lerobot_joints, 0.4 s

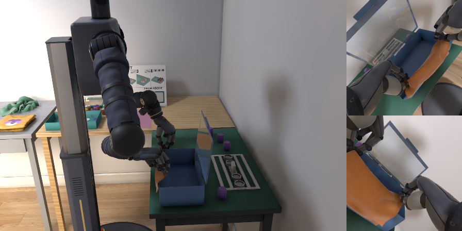R joints 14 59 -110 124 -64 -98 113, 238 -255 128, 49 -17 -85, 87 -2 50, 0, tips 19 48 121, 24 57 127, 6 51 123, -11 43 56, -22 42 51. L joints 1 10 -62 118 -7 -85 37, 262 -66 129, -19 -1 -98, -87 46 17, 0, tips 16 -45 122, 25 -55 126, 6 -56 125, -10 -43 56, -22 -42 51. Torso joints 858. Base. Camera 102 -1249 765, 16 91 -38, 98 -18 -1
{"right_j1.pos": 13.9, "right_j2.pos": 58.9, "right_j3.pos": -110.1, "right_j4.pos": 124.5, "right_j5.pos": -64.2, "right_j6.pos": -98.1, "right_j7.pos": 112.8, "right_grip.pos": 0, "right_thumb_x.pos": 18.5, "right_thumb_y.pos": 48.0, "right_thumb_z.pos": 121.4, "right_index_x.pos": 24.3, "right_index_y.pos": 57.5, "right_index_z.pos": 127.0, "right_middle_x.pos": 5.8, "right_middle_y.pos": 51.1, "right_middle_z.pos": 122.8, "right_ring_x.pos": -10.5, "right_ring_y.pos": 42.7, "right_ring_z.pos": 55.8, "right_little_x.pos": -22.1, "right_little_y.pos": 41.7, "right_little_z.pos": 50.7, "left_j1.pos": 0.6, "left_j2.pos": 10.1, "left_j3.pos": -62.0, "left_j4.pos": 118.4, "left_j5.pos": -6.7, "left_j6.pos": -84.6, "left_j7.pos": 37.4, "left_grip.pos": 0, "left_thumb_x.pos": 16.1, "left_thumb_y.pos": -44.8, "left_thumb_z.pos": 122.1, "left_index_x.pos": 24.8, "left_index_y.pos": -54.8, "left_index_z.pos": 126.5, "left_middle_x.pos": 5.9, "left_middle_y.pos": -55.6, "left_middle_z.pos": 125.4, "left_ring_x.pos": -10.0, "left_ring_y.pos": -43.0, "left_ring_z.pos": 55.9, "left_little_x.pos": -21.9, "left_little_y.pos": -41.7, "left_little_z.pos": 50.8, "t1.pos": 858.2, "forward.pos": 0.0, "left.pos": 0.0, "turn_left.pos": 0.0}

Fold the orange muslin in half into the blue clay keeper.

{"right_j1.pos": 21.0, "right_j2.pos": 59.2, "right_j3.pos": -106.1, "right_j4.pos": 117.6, "right_j5.pos": -54.4, "right_j6.pos": -82.4, "right_j7.pos": 111.0, "right_grip.pos": 0, "right_thumb_x.pos": 16.2, "right_thumb_y.pos": 53.5, "right_thumb_z.pos": 119.1, "right_index_x.pos": 21.4, "right_index_y.pos": 44.7, "right_index_z.pos": 122.4, "right_middle_x.pos": 6.1, "right_middle_y.pos": 49.0, "right_middle_z.pos": 121.4, "right_ring_x.pos": -10.3, "right_ring_y.pos": 42.7, "right_ring_z.pos": 55.9, "right_little_x.pos": -21.6, "right_little_y.pos": 41.5, "right_little_z.pos": 50.8, "left_j1.pos": 2.4, "left_j2.pos": 10.4, "left_j3.pos": -62.7, "left_j4.pos": 106.6, "left_j5.pos": -16.8, "left_j6.pos": -68.4, "left_j7.pos": 40.6, "left_grip.pos": 0, "left_thumb_x.pos": 16.3, "left_thumb_y.pos": -52.1, "left_thumb_z.pos": 119.5, "left_index_x.pos": 22.0, "left_index_y.pos": -43.5, "left_index_z.pos": 122.2, "left_middle_x.pos": 5.5, "left_middle_y.pos": -47.9, "left_middle_z.pos": 121.5, "left_ring_x.pos": -10.0, "left_ring_y.pos": -42.5, "left_ring_z.pos": 56.0, "left_little_x.pos": -21.4, "left_little_y.pos": -41.4, "left_little_z.pos": 51.0, "t1.pos": 858.1, "forward.pos": 0.0, "left.pos": 0.0, "turn_left.pos": 0.0}
